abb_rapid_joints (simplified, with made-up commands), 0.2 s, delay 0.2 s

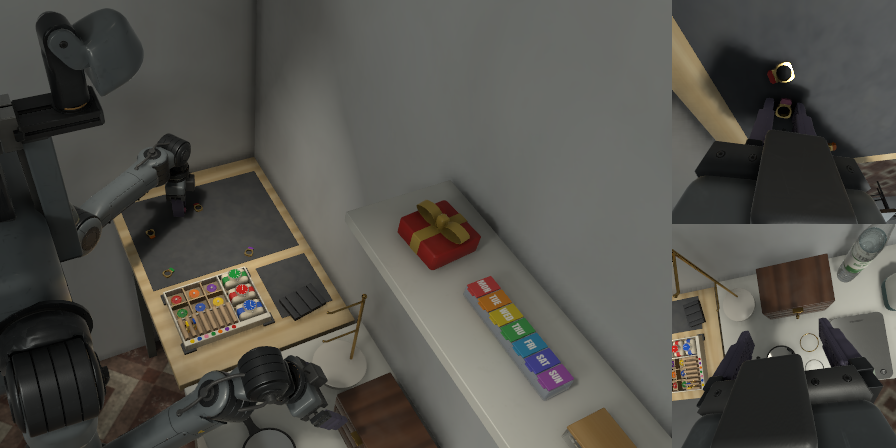R joints -7 -5 6 138 2 -95 -10, 441 -270 283, 59 0 -81, 0 -100 0, 94. L joints 12 9 36 74 -3 -89 -59, 423 532 12, 0 0 -100, -41 -91 0, 29. Torso joints 539. Base. Camera 86 -762 1382, 38 57 -73, 88 -46 10
T_ROB_R: MoveAbsJ [-7.1,-5.3,5.8,138.4,2.1,-95.3,-9.9], v10, fine, tool0;
T_ROB_R: g_MoveTo 94.0;
T_ROB_L: MoveAbsJ [11.9,9.0,36.1,73.9,-2.8,-88.7,-58.6], v10, fine, tool0;
T_ROB_L: g_MoveTo 29.4;
Set_torso [538.8];
Set_base [0.0,0.0,0.0];

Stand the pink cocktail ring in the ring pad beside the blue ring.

T_ROB_R: MoveAbsJ [-7.0,-5.3,5.8,138.4,2.1,-95.3,-9.9], v10, fine, tool0;
T_ROB_L: MoveAbsJ [12.6,9.0,35.2,76.3,-2.6,-91.7,-57.8], v80, fine, tool0;
Set_base [0.0,-0.1,0.0];
